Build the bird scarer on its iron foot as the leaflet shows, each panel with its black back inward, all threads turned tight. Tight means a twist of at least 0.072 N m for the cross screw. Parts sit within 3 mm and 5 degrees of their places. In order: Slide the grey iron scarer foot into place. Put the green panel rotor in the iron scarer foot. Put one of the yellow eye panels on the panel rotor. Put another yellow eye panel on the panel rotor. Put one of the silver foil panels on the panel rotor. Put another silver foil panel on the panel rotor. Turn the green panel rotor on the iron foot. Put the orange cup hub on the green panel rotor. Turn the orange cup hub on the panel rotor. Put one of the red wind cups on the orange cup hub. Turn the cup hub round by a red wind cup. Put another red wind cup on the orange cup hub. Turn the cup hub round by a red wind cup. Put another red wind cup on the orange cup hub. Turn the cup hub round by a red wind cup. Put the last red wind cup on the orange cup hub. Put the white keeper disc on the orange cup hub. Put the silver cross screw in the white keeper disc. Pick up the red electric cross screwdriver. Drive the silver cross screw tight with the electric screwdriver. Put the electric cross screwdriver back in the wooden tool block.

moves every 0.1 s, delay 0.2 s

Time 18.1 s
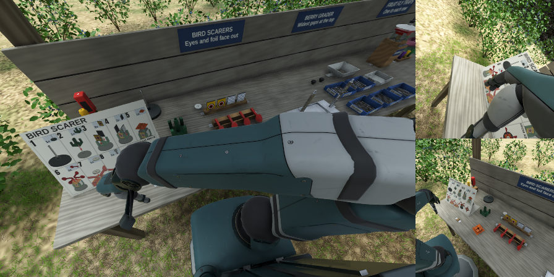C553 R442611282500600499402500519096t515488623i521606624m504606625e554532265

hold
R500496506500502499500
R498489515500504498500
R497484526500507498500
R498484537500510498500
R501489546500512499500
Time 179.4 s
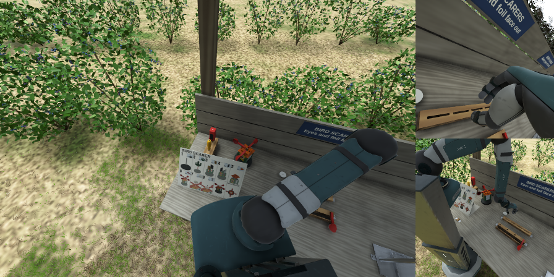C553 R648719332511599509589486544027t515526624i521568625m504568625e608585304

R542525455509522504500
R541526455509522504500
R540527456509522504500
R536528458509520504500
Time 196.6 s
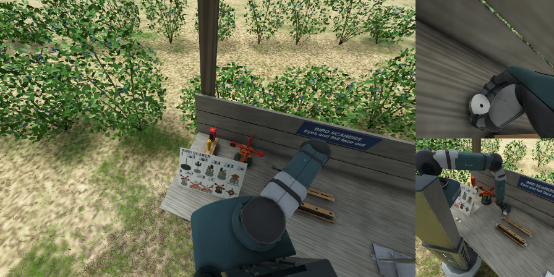C553 R637758363500600501575500566039t516520624i521574625m504574625e601621325

R500493500t500513498
R499485500
R498477501t500511498i500492499
R495471503500499501500t500509498i500494499m500496499
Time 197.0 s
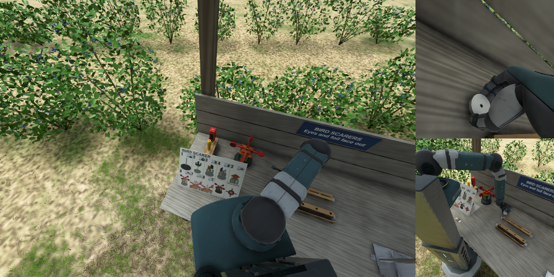C553 R637757363500600501575500566039t516520624i521574625m504575625e601620325

R490462508500498501500
R484456511500498502500
R479452513500497502500m501496499
R475452515500496502500t500512498i500493499
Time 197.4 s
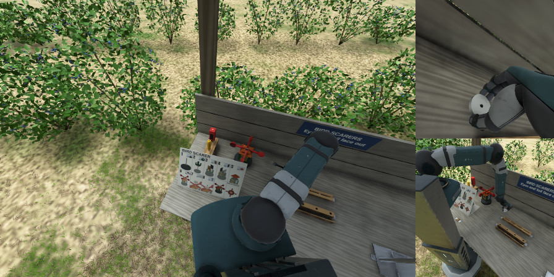C553 R636747364500600501574500567040t515520624i521574625m504574625e599607326

R471454517500495502500t500513498i500492499m501495499
R468456519500494502500t500514498
R464460520501493501500t501516497i499490498m500493498
R460463521501493501500
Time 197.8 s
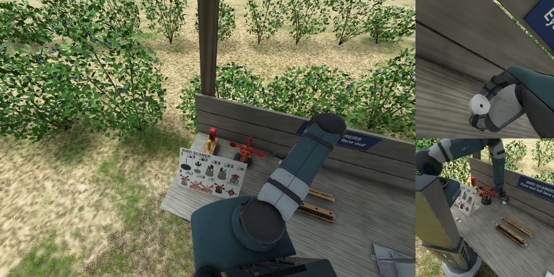C553 R625725371497600501570501571039t515520624i521574625m504574625e592588328

R456469521501491501500
R453475522501490500500
R450482522501488500500
R447489522500487499500
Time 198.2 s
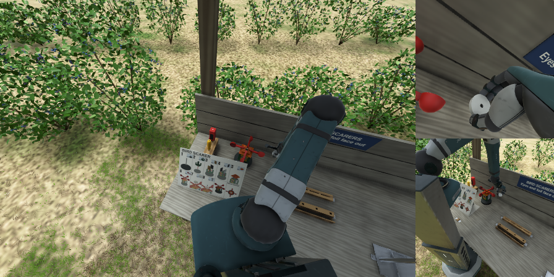C553 R609709379496600502562501579039t515520624i521574625m504574625e580573329

R445499522500486499500
R445507521500485499500
R451514519500486498500
R458519516499488498500
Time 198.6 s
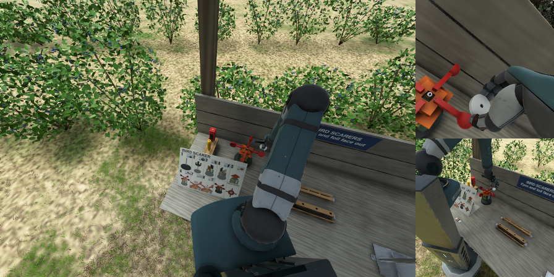C553 R588704388497600502546500589039t515520624i521574625m504574625e567569333

R470521511499491499500
R482518506500495500500t501513498i500492499m500494499
R492511502500498500500t501511498i500493499m500495499
R497503501
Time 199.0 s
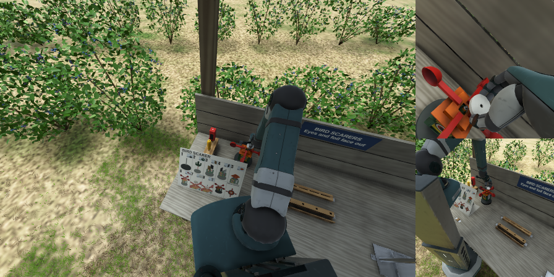C553 R571711394500600500529500596039t515520624i521574625m504574625e559575340

Rt501511498
hold
R500501500
R500503500501499499500
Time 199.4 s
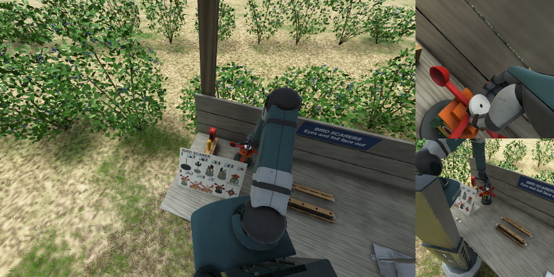C553 R569714395500600500528500596039t515520624i521574625m504574625e558577342

R500505500
R500506499
R500506500
R500506500
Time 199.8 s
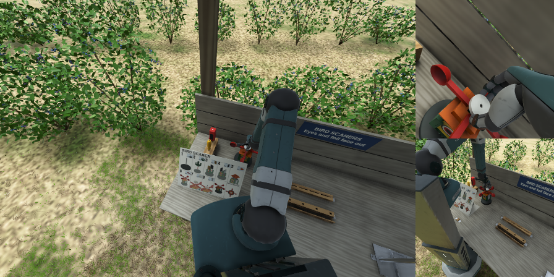C553 R569716395501600501527499596039t515520624i521574625m504574625e558578342

R500505500
hold
hold
R500500500
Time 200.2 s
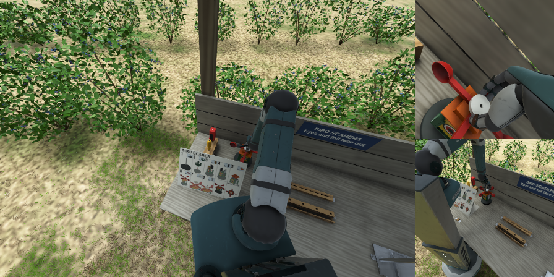C553 R569718395501600501527499596039t515520624i521574625m504574625e558581343

hold
Rt500508499i499495499m501496499
Rt500503500i500498500m500499500
Rt500499500i500501500m500501500
Rt500497500i500503500m500503500
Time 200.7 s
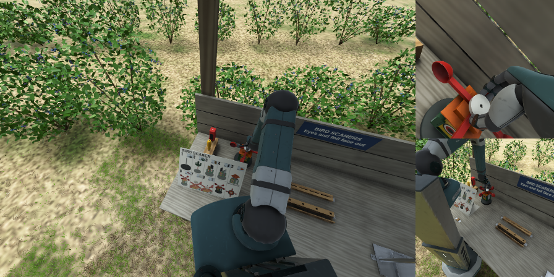C553 R569718395501600501527499596040t515519624i521574625m504574625e558581343

Rt500495500i500505500m500505500
Rt500494500i500507500m500507500
Ri500505500m500504500
Rt500498500i500502500
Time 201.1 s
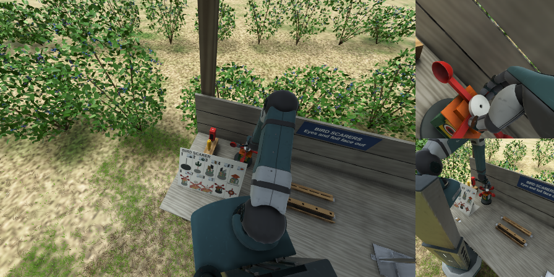C553 R569718395501600501527499596048t515515624i521578626m504578625e558581343

hold
hold
R500491500
R500482500
R500479500
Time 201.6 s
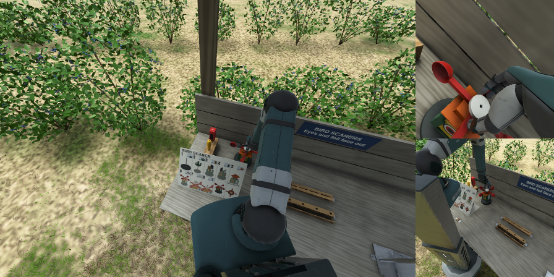C553 R569718395501600501527499596054t515512624i521581626m504581625e558581343

R500482499
R500490500
R500497500
hold
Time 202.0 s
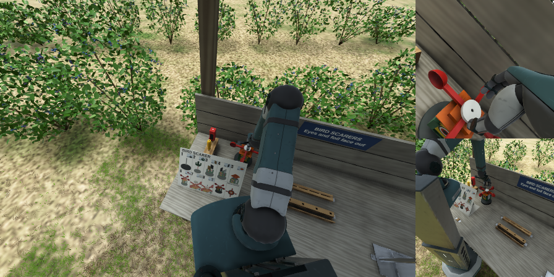C553 R569710395501600501527499596054t515512624i521581626m504581625e558574340

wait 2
Rt500498500i499504500m500495498
Rt500490501i497512501m500482489
Rt501482500i496518500m501469472
Rt500480498i495518498m502470459
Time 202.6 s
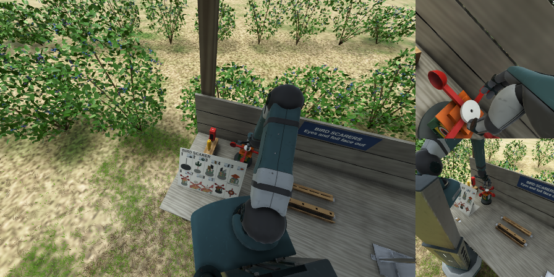C553 R569710395501600501527499596055t515511625i521584626m504578624e557573340

Rt501486498i497512497m502484465
Rt500492498m501494479
hold
Rt500499500m500499496
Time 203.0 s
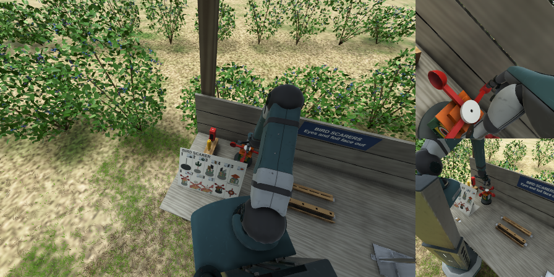C553 R569710395501600501527499596071t515489623i516605624m506545580e557573340

hold
Rm500500499
B500500498
B500500490
B500500479
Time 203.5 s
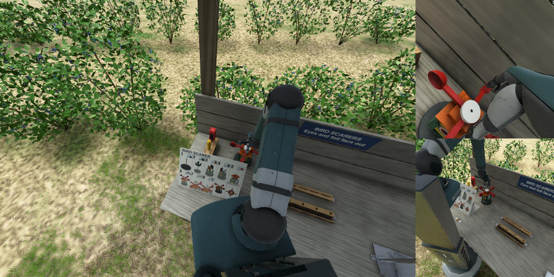C553 R569710395501600501527499596071t515488623i516604624m506544574e557573340

B500500468
R501500500 B501500459
B501500449
R501500500 B500500441
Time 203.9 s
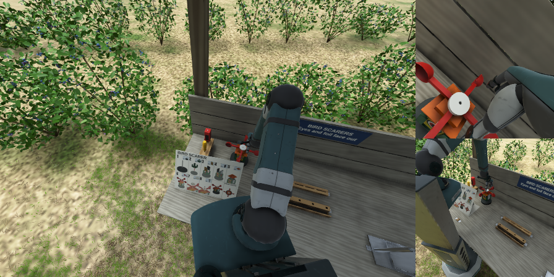C553 R569710395501600501527499596071t515488623i516604624m506544574e556573340

B500500434
B501500429
B501500424
B501500421
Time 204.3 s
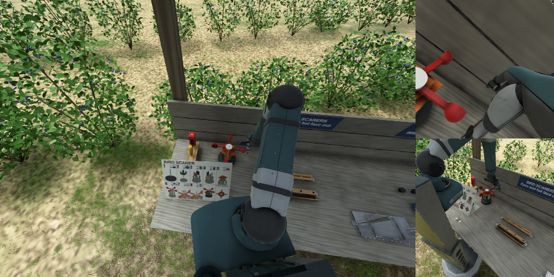C553 R569710395501600501527499596071t515488623i516604624m506544574e555573340

B501500418
R501499499 B501500418
B500500418
B501500421
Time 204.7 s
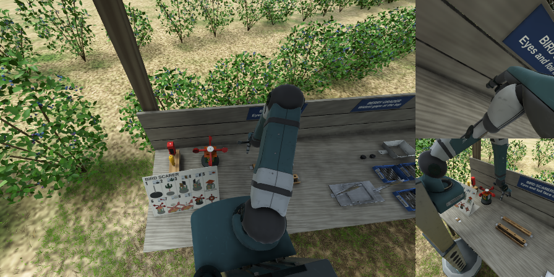C553 R569710395501600501527499596071t515488623i516604624m506544574e555573340

B501500425
B501500430
B500500435
R500500500 B500500443
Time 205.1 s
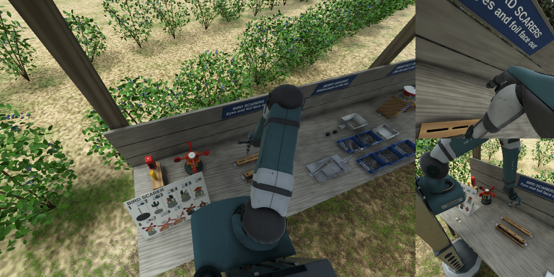C553 R569709395501600501527499596071t515488623i516604624m506544574e558573340

B501500451
B501500460
B500500470
R499500500 B500500481
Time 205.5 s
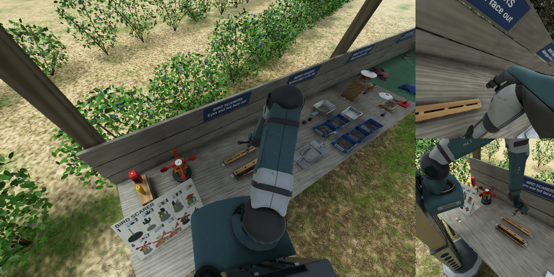C553 R569709395501600501527499596071t515488623i516604624m506544574e557573340

B500500492
B497500504
B490500519
B481499536
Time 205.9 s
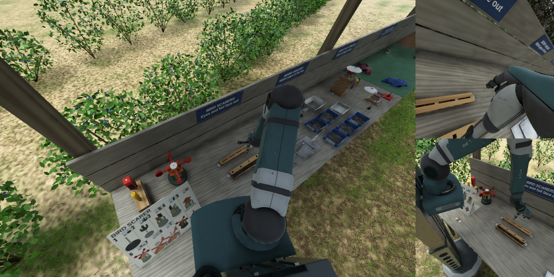C553 R569709395500600501527499596071t515488623i516604624m506544574e557573340

R499498498 B473499551
R498498498500499500500 B467498561
B463498569
B461497573
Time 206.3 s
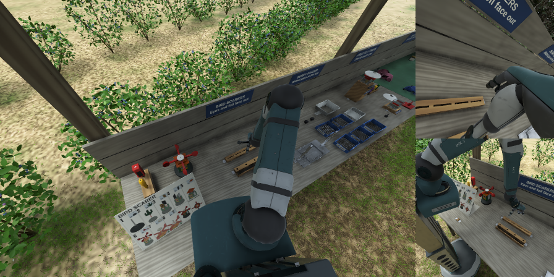C553 R569710395500600501527499596071t515488623i516604624m506544574e557573339

B462497572
B464498566
B468498557
B474499547
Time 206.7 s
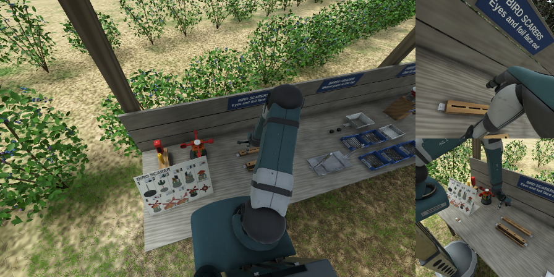C553 R569709395501600501526499597071t515488623i516604624m506544574e559573342

R500501501500500500500 B482499533
R500501501 B491499517
R501501501
hold
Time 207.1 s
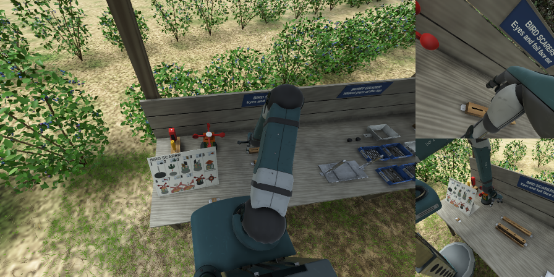C553 R569709395501600501526499597071t515488623i516604624m506544574e558573341

hold
hold
B500500500
hold
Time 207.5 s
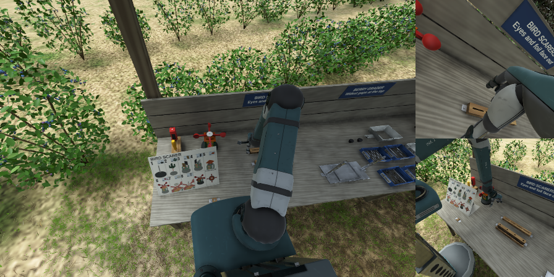C553 R569710395501600501526499597071t515488623i516604624m506544574e557573340

hold
hold
hold
hold
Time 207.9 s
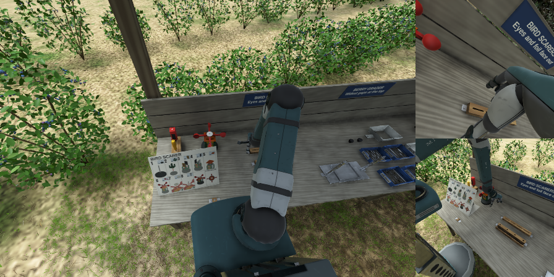C553 R569710395501600501526499597071t515488623i516604624m506544574e557573340

hold
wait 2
R493501488500498499500t500510501i500493501
R484502475501495497500t500516501i500487501
R475505462502492496500t500515498i500489500
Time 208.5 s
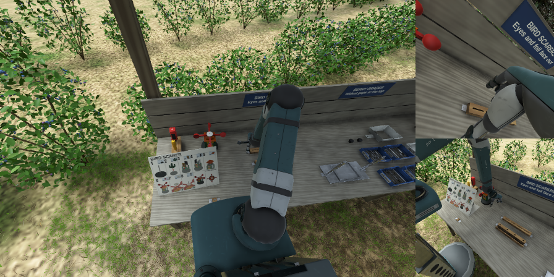C553 R569710395501600501526499597071t515488623i516604624m506544574e557573340

R470510454502490495500t500511493i500493497
R467516449502489495500t500512486i499492488
R466520448502488495500t500510485i500488482
R465523448501487495500t501511489i501490485
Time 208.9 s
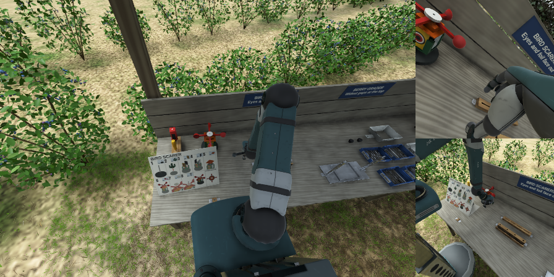C553 R558712378507600504513495599044t516507620i516588624m506544574e554573340

R464526449501486495500t501512495i501491493
R464530451501485496500t501510498i501490499
R465532453501484496500t501510499i501488500
R465534455501482496500t501506500i501495500
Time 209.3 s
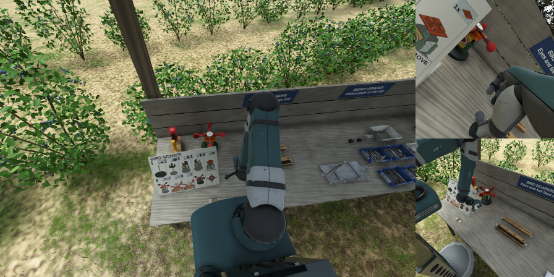C553 R544723356513599508493492599022t517522607i516574608m506544574e547585348

R464536455501480496500i501495500
R463538457501478496500t500497500i500499499
R463539460501477496500t500499498i501493497m500500499
R464537463501476496500t500500499i500498500m500500501
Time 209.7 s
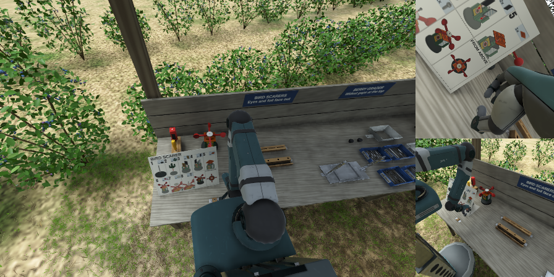C553 R530737337517598514466492594010t518530607i518565608m506543574e531611353

R467534468500476497500i500499500m500500501
R473527475500480497500t501510497i502492497m500500498
R481519483500486498500t500502501i500501501m500501500
R489509492500492499500t500504499i500497499m500500499
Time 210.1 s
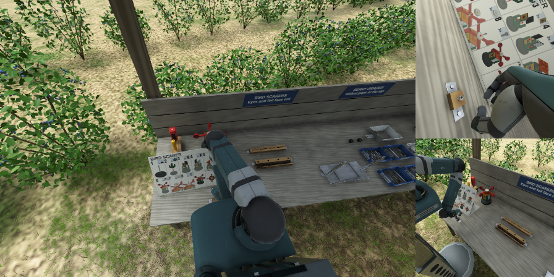C553 R516753323517596521436494577008t518529605i518562607m506543574e509634347

R496503497t500497502i499505502m500500501
Ri499503501
hold
hold
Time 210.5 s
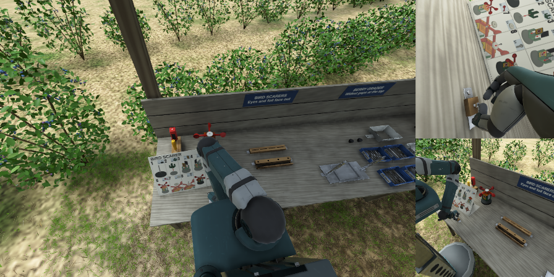C553 R512756320516596523429495570004t518533605i518561607m506543574e501639342

R500503500
R500507500
R500508500
R500506500
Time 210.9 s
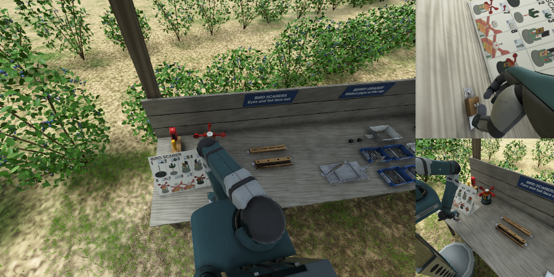C553 R512757320516596523429495570007t518531606i518563607m506543574e501639342

R500503500
hold
hold
Rt500505500i501495500
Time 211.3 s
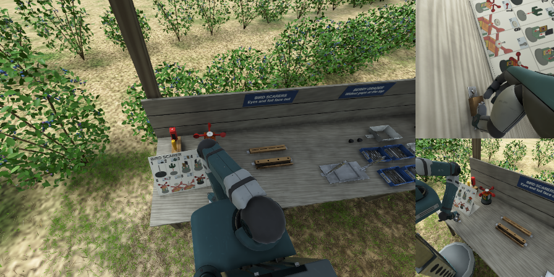C553 R512759320516596523429495570007t518531606i518563608m506543574e501641341

hold
Ri501495500
Ri500495500
Ri500495500
Rt499501500i500495500
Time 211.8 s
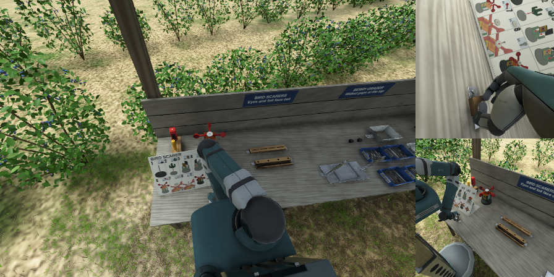C553 R512759320516596523429495570000t518536606i519558608m506543574e501641341

Rt500499499i500499499
Rt500500498m500500498
Rt501503498i501497498m500500497
Rt500503499m500500497
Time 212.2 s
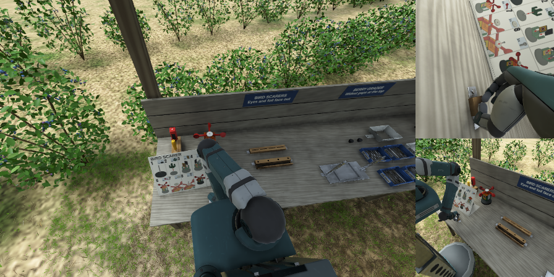C553 R512759320516596523429495570000t518535606i519555608m506543574e501641341

Rm500500497
Ri500498499m500500497
hold
R500500500
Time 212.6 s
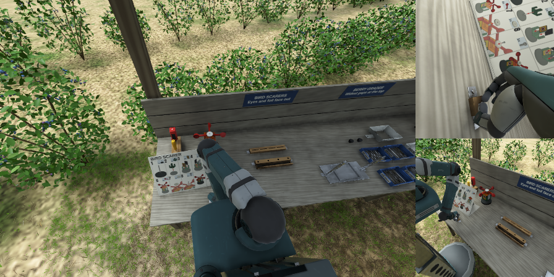C553 R512759320516596523429495570000t518535606i519555608m506544570e501641341

R500498500
R500495500
R500492500
R500490500
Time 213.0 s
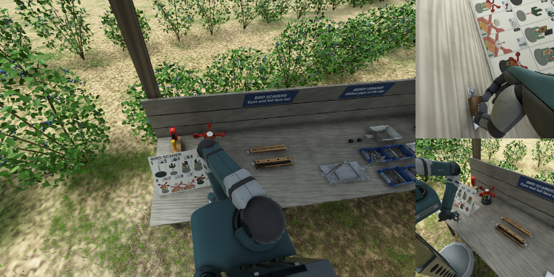C553 R512759319516596523429495570000t517535606i519555608m506544568e501641341

R500486501
R499481502
R497474509
R494467518499500499500
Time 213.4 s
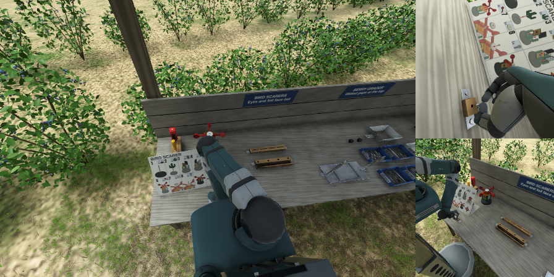C553 R512753320516596523429495570000t517535606i519555608m506544568e500637342

R492462526499500498500
R492459531499500498500
R492458533499500498500
R491458534500500498500
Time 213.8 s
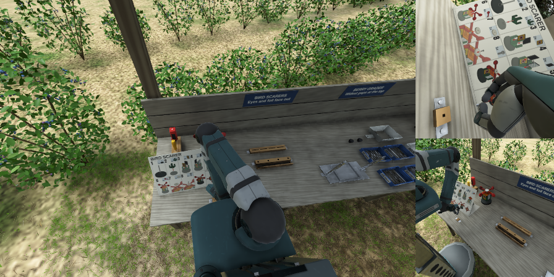C553 R509739328518596522429497570000t517535606i519555608m506544568e500620345

R492459534500500498500
R493459535500500498500
R494459535501500498500
R495458535
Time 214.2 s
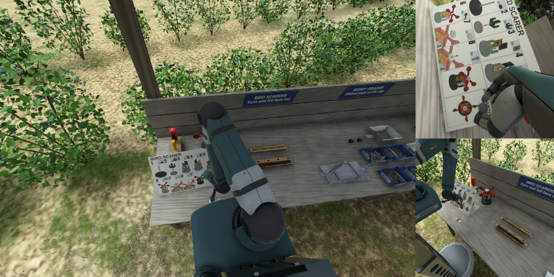C553 R506723340521595521429500570000t517535606i519555608m506544568e504591343

R496459536501501499500t501502500
R496459537501502499500
R498461537502502500500
R500462539503503500500
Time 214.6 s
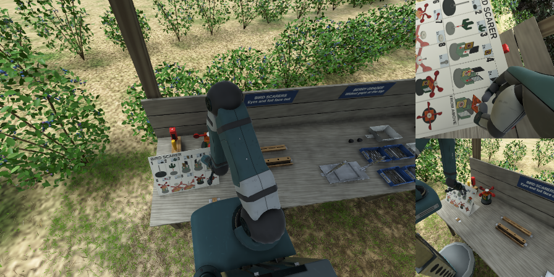C553 R503704357523595522430501571000t518535606i519555608m506544568e511567333

R502467542503504500500
R503472546503505501500
R504482550503506502500
R505492552503506502500
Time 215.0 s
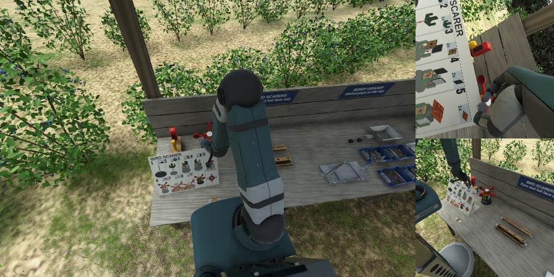C553 R503689375524594525433498574000t518535607i519554608m506544568e519554324

R505504553502506502500
R504515552500506502500
R503523549499506502500
R501528546499505502500
